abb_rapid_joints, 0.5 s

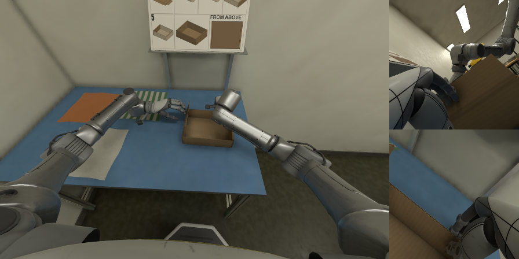R joints 46 24 -52 90 16 -74 58, 736 -68 847, 9 0 -100, 99 7 9, 0, tips 17 42 133, 24 56 134, 6 55 135, -12 54 130. L joints 40 39 -31 68 139 -65 -88, 671 132 877, 9 -77 -63, -7 63 -78, 54, tips 13 -15 134, 25 -84 136, 6 -86 135, -11 -87 131. Torso joints 721. Base. Head 5 50. Camera 133 8 1415, 64 5 -77, 9 -100 0
T_ROB_R: MoveAbsJ [46.0,24.3,-51.5,90.0,15.5,-73.9,58.3], vmax, fine, tool0;
T_ROB_R: g_MoveTo 0.0;
T_ROB_R: Set_thumb [17.4,42.5,132.5];
T_ROB_R: Set_index [24.4,55.9,134.3];
T_ROB_R: Set_middle [6.2,54.7,134.6];
T_ROB_R: Set_ring [-12.2,54.2,129.6];
T_ROB_L: MoveAbsJ [39.8,39.4,-30.9,68.3,139.2,-65.1,-88.4], vmax, fine, tool0;
T_ROB_L: g_MoveTo 53.6;
T_ROB_L: Set_thumb [12.8,-15.5,134.5];
T_ROB_L: Set_index [25.3,-84.2,135.8];
T_ROB_L: Set_middle [6.4,-86.3,135.3];
T_ROB_L: Set_ring [-11.3,-87.2,131.4];
Set_torso [720.6];
Set_base [0.0,0.0,0.0];
Set_head [4.9,49.9];

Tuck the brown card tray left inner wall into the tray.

T_ROB_R: MoveAbsJ [45.8,24.3,-51.5,89.7,15.5,-73.6,58.5], vmax, fine, tool0;
T_ROB_R: Set_thumb [9.4,74.7,115.8];
T_ROB_R: Set_index [22.2,43.7,128.9];
T_ROB_R: Set_middle [5.5,43.1,128.3];
T_ROB_R: Set_ring [-11.2,50.3,127.6];
T_ROB_L: MoveAbsJ [41.1,38.2,-31.8,68.2,138.0,-65.1,-87.4], vmax, fine, tool0;
T_ROB_L: g_MoveTo 55.9;
T_ROB_L: Set_thumb [12.5,-15.4,134.5];
T_ROB_L: Set_index [25.0,-90.3,135.2];
T_ROB_L: Set_middle [6.5,-86.1,135.3];
T_ROB_L: Set_ring [-11.3,-87.0,131.4];
